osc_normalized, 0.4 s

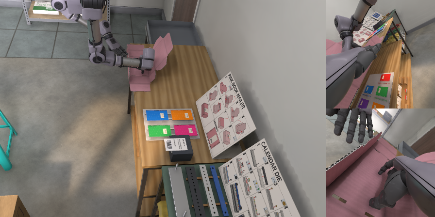R 344 -32 817, 0 0 -100, 3 100 0, 46, tips 15 5 124, 24 88 126, 5 43 74, -11 40 66, -27 38 60. L 162 85 808, 13 -20 -97, -48 84 -24, 29, tips 55 -104 74, 30 -143 97, 5 -154 102, -20 -147 95, -45 -127 79. Base. Camera 60 -1477 2039, 22 64 -73, 97 -17 14

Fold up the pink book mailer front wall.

[0.000, 0.000, 0.000, 0.000, 0.000, 0.000, 0.01, 0.000, 0.000, 0.000, 0.000, 0.000, 0.000, 0.000, 0.000, 0.000, 0.000, 0.000, 0.000, 0.000, 0.000, 0.000, -0.190, 0.205, -0.016, -0.026, -0.018, -0.041, 0.40, 0.000, 0.000, 0.000, 0.000, 0.000, 0.000, 0.000, 0.000, 0.000, -0.001, 0.004, 0.014, 0.000, -0.007, -0.010, 0.000, 0.000, 0.000]
